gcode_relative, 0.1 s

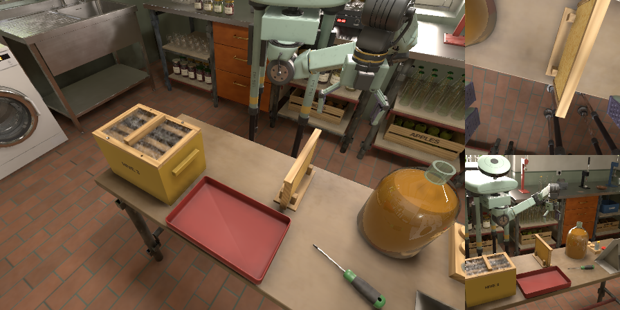R 591 211 316, 0 0 -100, 0 -100 0, 120. Base. Camera 1168 86 686, -67 -22 -71, -30 96 -1

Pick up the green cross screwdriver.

M100 (base) 14.5 -16.1 1.5
